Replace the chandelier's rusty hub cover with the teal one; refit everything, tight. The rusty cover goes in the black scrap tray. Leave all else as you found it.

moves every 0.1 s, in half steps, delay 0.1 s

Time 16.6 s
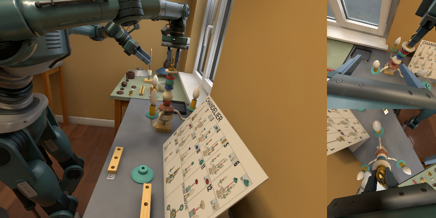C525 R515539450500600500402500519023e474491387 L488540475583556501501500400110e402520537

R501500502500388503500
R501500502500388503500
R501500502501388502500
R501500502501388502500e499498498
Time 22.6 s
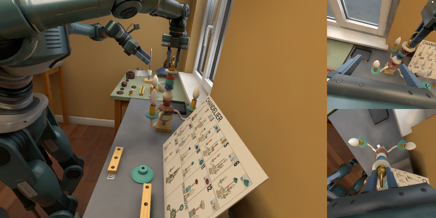C525 R515539450500600500600500495025e472486388 L488540475583556501501500400110e402520537

R500500500501390502500
R500500500501388502500
R500500500501386502500
R500500500501386502500
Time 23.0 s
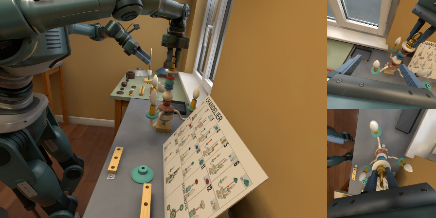C525 R515539450500600500572500570025e473488387 L488540475583556501501500400110e402520537

R500500500500388500500
R500500500500388500500
R500500500498388501500
R500500500498388501500
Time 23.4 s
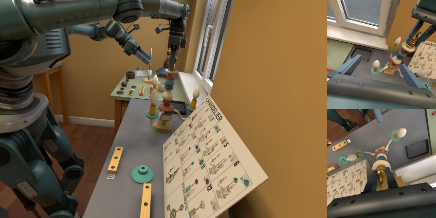C525 R515539450500600500498500600025e473489387 L488540475583556501501500400110e402520537

R500500500501386502500
R500500500501386502500
R500500500500388500500e500500500
R500500500500388500500
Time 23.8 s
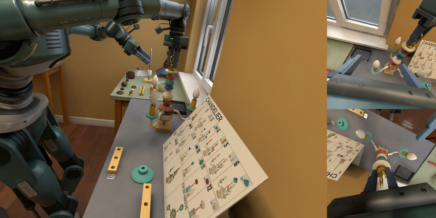C525 R515539450500600500425500566024e474490387 L488540475583556501501500400110e402520537

R500500500500386500500
R500500500501388502500
R500500500500386503500
R500500500500388500500
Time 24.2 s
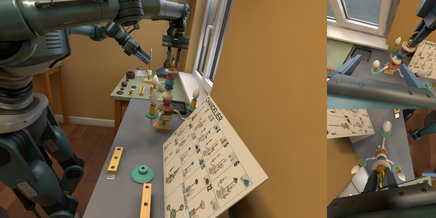C525 R515539450500600500401500490024e474491387 L488540475583556501501500400110e402520537

R500500500501388502500
R502500499501388502500
R502500499500386500500
R502500499498386501500
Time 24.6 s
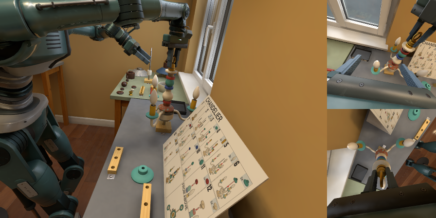C525 R515539450500600500440501420024e475492386 L488540475583556501501500400110e402520537

R498500501500388503500
R498500501500388503500
R500500500500386503500
R500500500501386502500
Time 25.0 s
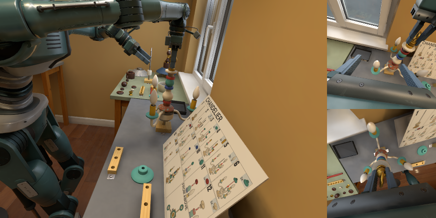C525 R515539450500600500518500402023e475493387 L488540475583556501501500400110e402520537

R499500498500388500500
R499500498500412500500
R499500498498456501500
hold
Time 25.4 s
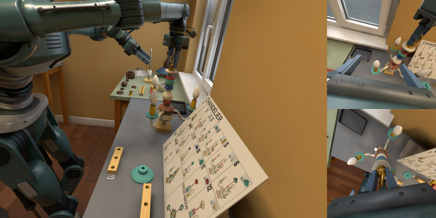C525 R515539450500600500571500429023e475494387 L488541475583556501501500400110e402520537

hold
R499500498500504500523
R500500500500514500500
R500500500500552500500
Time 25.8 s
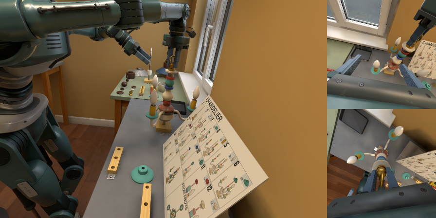C525 R515539450500600500568500426036e475494386 L488540475583556501501500400110e402520537

R500500500500590500500
R500500500500610500500e497490500
R500500500500612500500
R500500500499612498500
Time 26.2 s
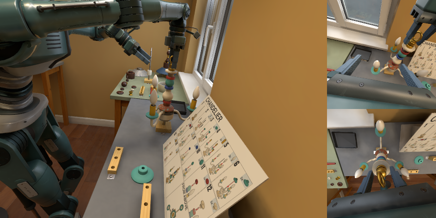C525 R515539450500600500502500400046e474492387 L488541475583556501501500400110e402520537

R500500500499612498500
R500500500500614500500
R500500500500614500500
R500500500500612500500
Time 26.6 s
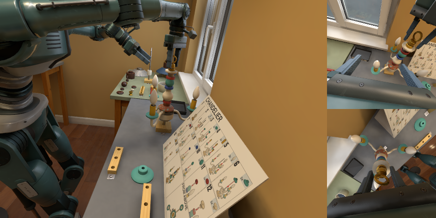C525 R515539450500600500427500431046e474492387 L488540475583556501501500400110e402520537

R498500501499612498500
R500500500499612498500
R500500500499612498500
R500500500502612499500
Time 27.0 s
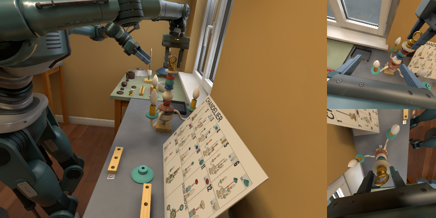C525 R515539450500600500400500506046e474491387 L488540475583556501501500400110e402520537

R500500500502614499500
R500498500499614498500
R500498500499612498500
R500500500500612500500e495488504
